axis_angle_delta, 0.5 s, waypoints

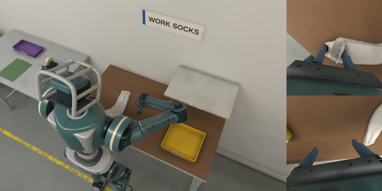R 447 -155 933, 34 8 -94, -20 98 1, 110. L 257 200 816, 7 -7 -99, 69 -71 10, 49. Base. Camera -330 -545 2221, 53 28 -80, 45 -89 -2

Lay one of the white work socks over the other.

right position: 0.1 0.0 0.0; rotation: 0.43 0.90 -0.03 0.1
left position: 1.5 -1.4 -0.2; rotation: -0.38 -0.93 -0.02 0.7; gripper: 0.0
base: 0.0 0.0 0.0
